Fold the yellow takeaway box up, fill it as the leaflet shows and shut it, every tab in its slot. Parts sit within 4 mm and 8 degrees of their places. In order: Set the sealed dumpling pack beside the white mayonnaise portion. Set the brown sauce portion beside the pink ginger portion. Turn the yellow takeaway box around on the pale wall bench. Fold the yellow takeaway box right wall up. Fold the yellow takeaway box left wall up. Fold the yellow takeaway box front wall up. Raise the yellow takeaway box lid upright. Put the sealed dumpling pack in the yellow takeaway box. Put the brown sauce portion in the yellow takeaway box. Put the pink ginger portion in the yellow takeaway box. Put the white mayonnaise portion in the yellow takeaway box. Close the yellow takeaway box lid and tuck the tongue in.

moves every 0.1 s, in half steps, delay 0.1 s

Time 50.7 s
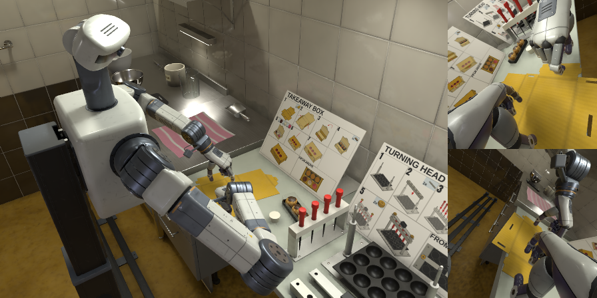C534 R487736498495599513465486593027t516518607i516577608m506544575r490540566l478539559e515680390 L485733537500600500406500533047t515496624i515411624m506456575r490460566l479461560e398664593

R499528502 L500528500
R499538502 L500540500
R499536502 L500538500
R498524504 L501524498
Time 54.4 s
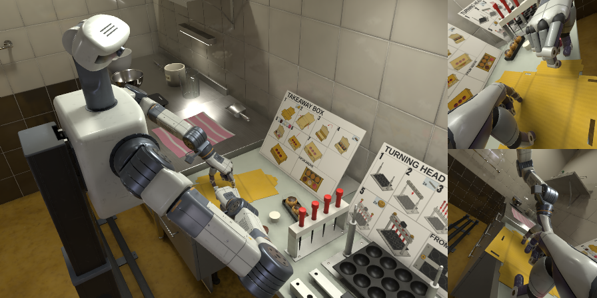C534 R484736502484589542469455584028t516517607i516577608m506544575r490540566l478539559e515678386 L486739536500600500406500534042t515490624i515411626m506456572r490459564l479460558e399667592

R504512488460504486500
R505512489461506485500
R504510493472504488500
hold
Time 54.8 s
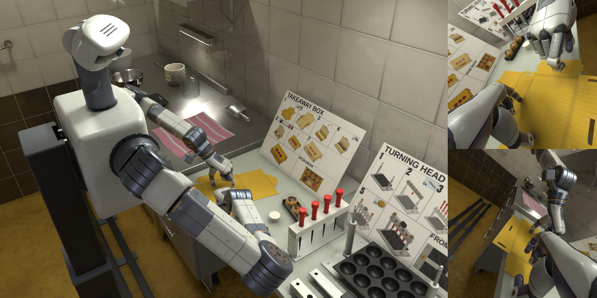C534 R485738498494599516468483593028t516517607i516577608m506544575r490540566l478539559e514681390 L486739536500600500406500534043t515491624i515410626m506456573r490459564l479460558e399667592

hold
hold
R500514504
R498526508
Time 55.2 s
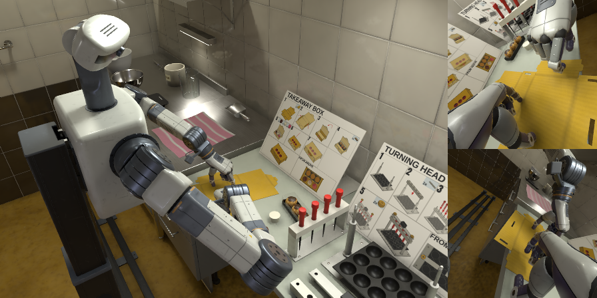C534 R485739498496599513468486594028t516517607i516577608m506544575r490540566l478539559e514681391 L486739536500600500406500534044t515492624i515410626m506456573r490459564l479460558e399667592

R498530508
R499520506
R498512508
R497506510
